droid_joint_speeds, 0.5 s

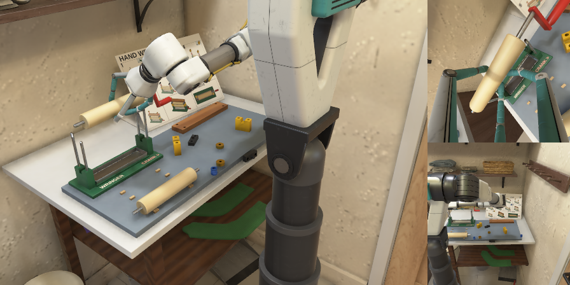R joints 58 29 -95 123 8 -92 -86, 571 -2 231, 73 1 -68, -68 -1 -73, 41, tips 0 -34 199, 16 17 197, -17 17 197. Torso joints 508. Base. Camera -306 624 706, 56 -67 -49, -77 -63 -3

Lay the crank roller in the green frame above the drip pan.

[-0.09, -0.01, -0.18, -0.22, -0.58, 0.13, 0.17, 0.85, 0.000, 0.000, 0.000, 0.000, 0.000, 0.000, 0.000, 0.000, 0.000, 0.000, 0.000, 0.000, 0.000]
